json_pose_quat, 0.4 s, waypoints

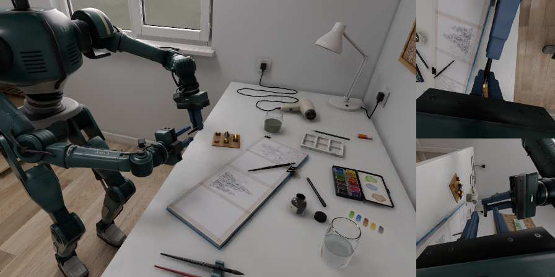R 536 168 901, 4 100 1, -28 0 96, 32. L 537 225 905, 28 -1 -96, -96 3 -28, 11. Base. Camera 1007 -449 1368, -45 72 -53, 83 55 3
{"right": {"position": [0.536, 0.168, 0.901], "rotation": [0.112, -0.086, 0.700, 0.700], "gripper": 0.032}, "left": {"position": [0.537, 0.225, 0.905], "rotation": [0.099, -0.689, 0.711, -0.102], "gripper": 0.011}, "base": [0.000, 0.000, 0.000]}

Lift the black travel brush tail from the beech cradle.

{"right": {"position": [0.537, 0.194, 0.900], "rotation": [0.112, -0.086, 0.701, 0.700]}, "left": {"gripper": 0.000}}
